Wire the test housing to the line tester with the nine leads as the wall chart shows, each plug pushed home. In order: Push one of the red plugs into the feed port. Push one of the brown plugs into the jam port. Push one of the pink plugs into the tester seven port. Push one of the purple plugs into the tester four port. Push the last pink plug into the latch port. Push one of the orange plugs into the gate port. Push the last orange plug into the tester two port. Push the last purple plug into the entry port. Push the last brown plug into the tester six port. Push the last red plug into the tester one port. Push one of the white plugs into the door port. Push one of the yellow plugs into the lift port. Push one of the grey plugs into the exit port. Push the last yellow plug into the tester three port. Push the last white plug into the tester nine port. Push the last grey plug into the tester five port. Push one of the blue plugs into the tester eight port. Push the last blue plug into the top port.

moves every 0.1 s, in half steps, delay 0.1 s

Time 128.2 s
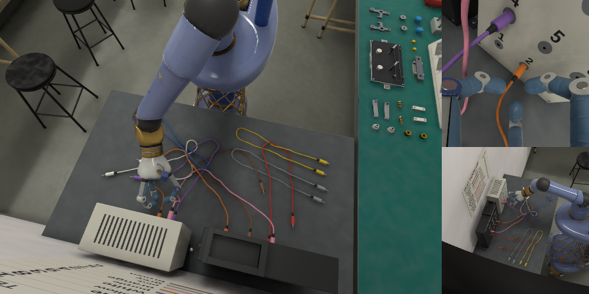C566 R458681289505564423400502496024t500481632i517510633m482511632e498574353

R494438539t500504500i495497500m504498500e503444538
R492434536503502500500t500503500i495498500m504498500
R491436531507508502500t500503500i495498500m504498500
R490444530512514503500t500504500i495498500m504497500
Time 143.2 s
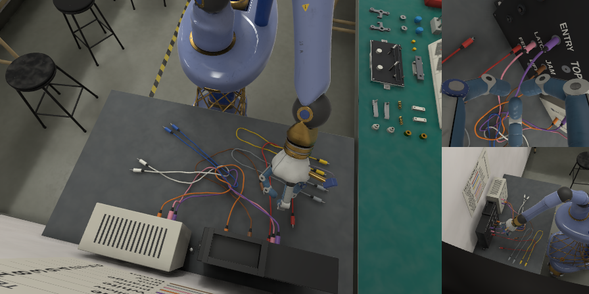C566 R539659286489585448408472474014t500485633i513507633m487508633e530555380

R480568584522472496500t500504500i495498500m505497500
R478574585509470499500t500505500i495498500m505497500
R478578585496470498500t500505500i495497500m505497500
R482578580488474497500t500505500i496497500m505498500
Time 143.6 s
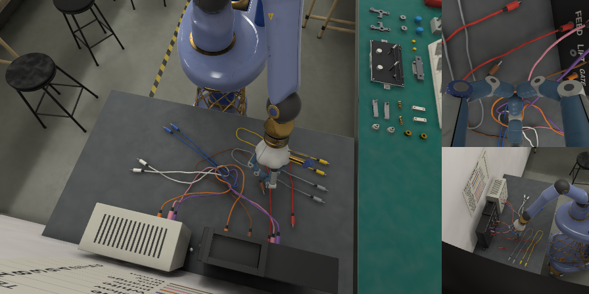C566 R535674304500592461415479451003t500490633i508505633m492504633e520553377

R485574568482476496500t500502499i497498498m504498498e589538507
R490562537482482496500t500503497i496497496m505497496
R498548504486490498500t500504497i495497496m505497496
R505534479492496499500t500501498i498499498m502499497
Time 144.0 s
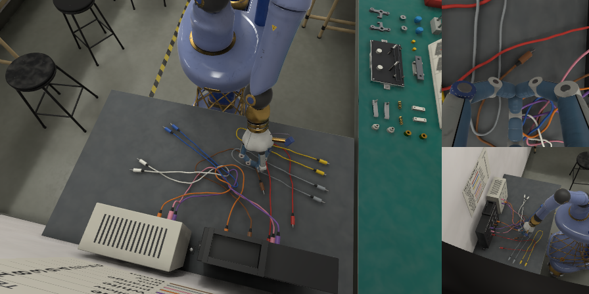C566 R533689317511587451424475439000t500492633i507504633m494504634e535560377

R511518465t500496499i503502499m497502498
R511510465t500493500i506503500m493504499
R509506471t500493500i506503500
R505502484
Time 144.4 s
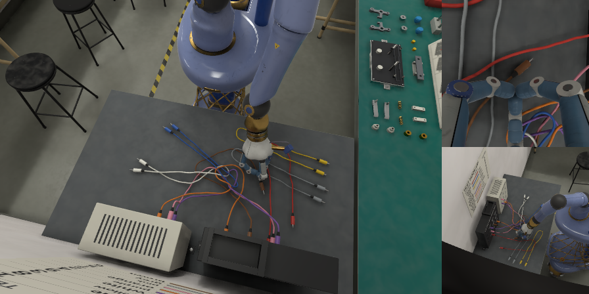C566 R534694310512585449425473439005t500489632i509505632m491505632e539566373

hold
Ri501501500
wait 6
R502502499500498500500
R503504498499492498500
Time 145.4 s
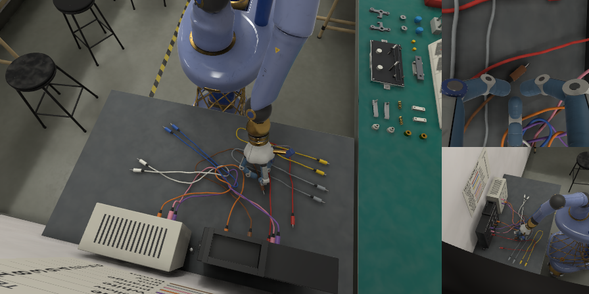C566 R535695308512585448426473439015t500484632i513508633m487507633e538567372

R505508496498488497500
R505508496499488496500
R505508496500490497500
R505510496499490498500
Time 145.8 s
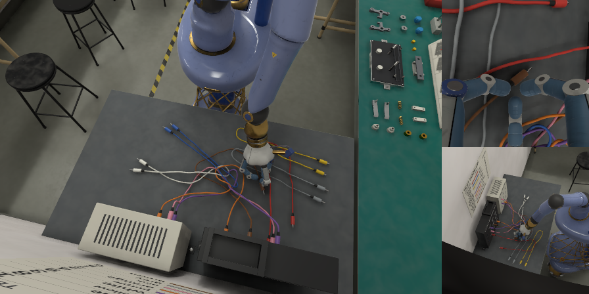C566 R536696308517584449429474434015t500484633i513508633m487507633e537568369

R503510498499492498500
R503510498500494497500
R502510499
R499510498500498500500
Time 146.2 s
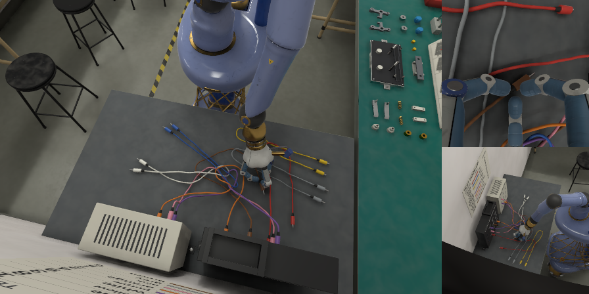C566 R537698307521584450433475430015t500484633i513508633m487507633e535570367

R499510498
R500510500
R498510501
R500500500
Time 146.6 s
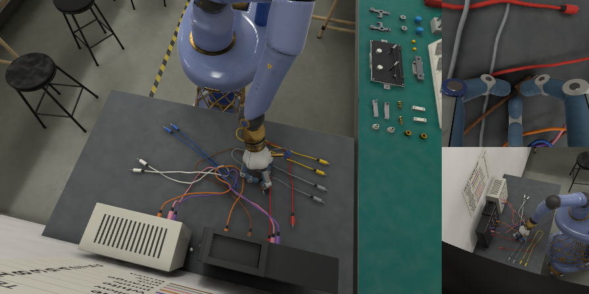C566 R537700307522584450434475429014t500485632i513508633m487508633e535572365

hold
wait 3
Rt500499501
Rt500504501i496497500m504498500
R500502500t500505500
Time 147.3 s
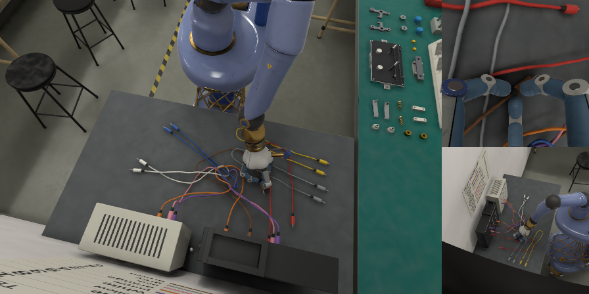C566 R537700307522584450434475429014t500485632i513508633m487508633e535572365

R500504500t500505500i495497500m504497500
Rt500505500i499500500m500499500
R499506498t500505500
Rt500505500
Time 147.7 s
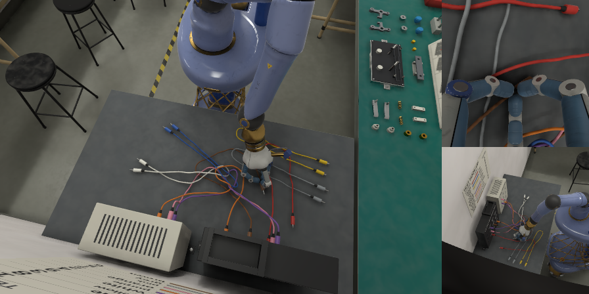C566 R537700307522584450434475429007t500490633i511506633m490506633e535572365

R499504498t500501499i499500500m502499499
R499498498501500502500t500503497i495497498m505497497
R499490498t500504496i494497497m506496496
R500482500501500504500i494497497m507496496
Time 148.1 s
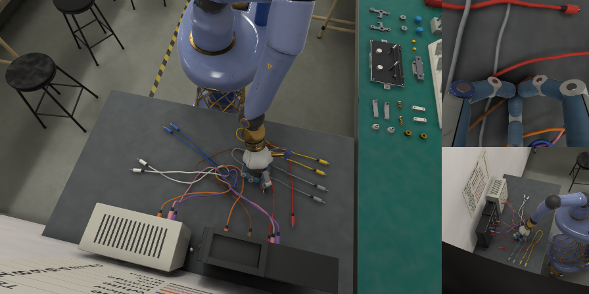C566 R537700307521584450434475429006t500491633i510506632m489506633e535572366

R500482500501500504500t500504497i497498498m505497497
R500490500i498499499m505496497
Rt500504497i498498499m506496496
hold
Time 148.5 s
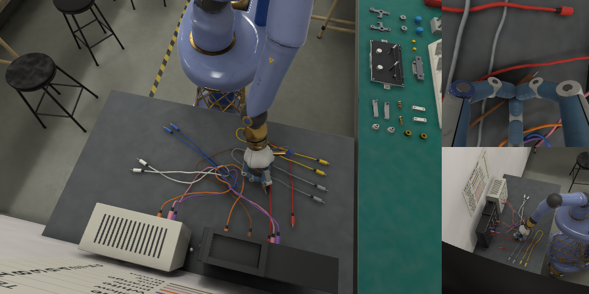C566 R537697307519585450435474429002t500492633i506504631m491506633e535569367

Rt500505497
R498498504t500507496i495497497m508494494
R495492514t500509494i493496495m511493492
R492486526i492495494m512492491
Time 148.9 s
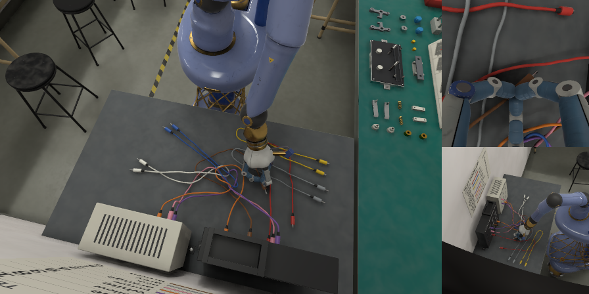C566 R537697307519585451435474429002t500492633i506504631m491506633e535569368

R487484537t500510493i492495493m512492490
R484478539i491494492m513491489
R478468534501502502500t500511492i490494492
R465460523501506502500m514490488e481462529
